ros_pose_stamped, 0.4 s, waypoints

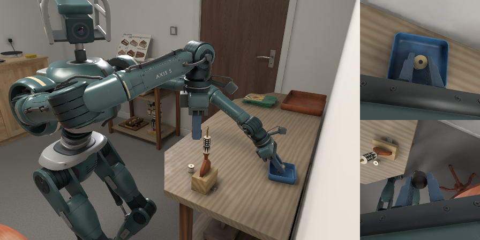R 517 -92 303, 0 1 -100, 42 -91 -1, 26. L 749 264 34, 64 3 -77, 4 -100 -1, 22. Base. Camera 738 -661 608, -39 83 -40, 90 43 1
right_pose: {position: {x: 0.5165, y: -0.0919, z: 0.3030}, orientation: {x: -0.976, y: -0.216, z: 0.001, w: 0.005}}
right_gripper: {position: 0.0265}
left_pose: {position: {x: 0.7487, y: 0.2644, z: 0.0341}, orientation: {x: -0.940, y: -0.019, z: -0.340, w: 0.010}}
left_gripper: {position: 0.0220}
base: {forward: 0.0000, left: 0.0000, turn_left: 0.000}

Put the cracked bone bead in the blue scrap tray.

right_pose: {position: {x: 0.5165, y: -0.0919, z: 0.3031}, orientation: {x: -0.976, y: -0.216, z: 0.001, w: 0.005}}
right_gripper: {position: 0.0166}
left_pose: {position: {x: 0.7491, y: 0.2642, z: 0.0263}, orientation: {x: -0.940, y: -0.019, z: -0.341, w: 0.010}}
left_gripper: {position: 0.0145}
base: {forward: -0.0001, left: 0.0000, turn_left: 0.000}
